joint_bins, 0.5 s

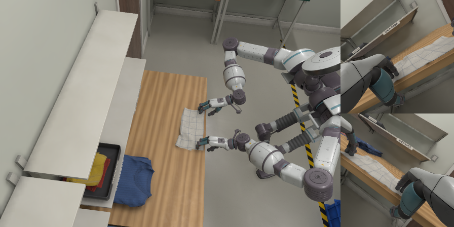R joints 101 54 -91 135 -1 -89 95, 684 -162 781, 48 -7 -88, 86 -14 48, 58, tips 21 18 153, 29 97 155, 6 97 155. L joints 133 47 -124 120 0 -51 106, 777 95 779, 46 -14 -88, -84 26 -48, 64, tips 21 -16 153, 30 -99 154, 6 -101 154. Torso joints 291. Base. Camera 1257 766 2194, -19 -55 -81, -97 23 7

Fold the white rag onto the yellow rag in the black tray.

128 128 128 129 128 127 128 92 129 137 127 128 123 127 128 125 128 129 129 128 130 128 127 127 103 128 118 127 128 134 128 129 131 127 128 128 128 128
